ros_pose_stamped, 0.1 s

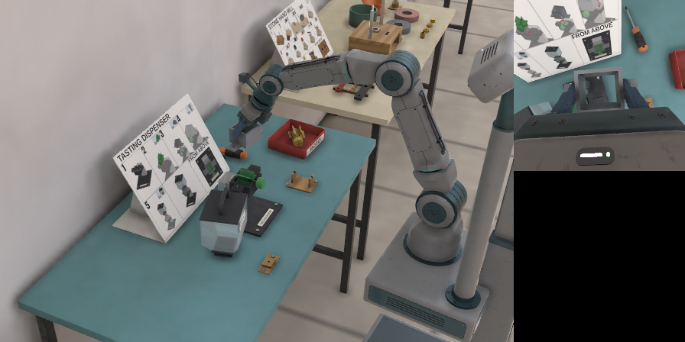R 671 36 1019, 47 -3 -88, -9 -100 -1, 71. Base. Camera -285 1510 2092, 43 -70 -57, -85 -53 0
pose: {position: {x: 0.6707, y: 0.0364, z: 1.0187}, orientation: {x: 0.969, y: -0.045, z: 0.243, w: 0.005}}
gripper: {position: 0.0714}
base: {forward: 0.0000, left: 0.0000, turn_left: 0.000}

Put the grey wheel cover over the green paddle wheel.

pose: {position: {x: 0.6499, y: 0.0825, z: 1.0092}, orientation: {x: 0.970, y: 0.017, z: 0.243, w: -0.010}}
gripper: {position: 0.0615}
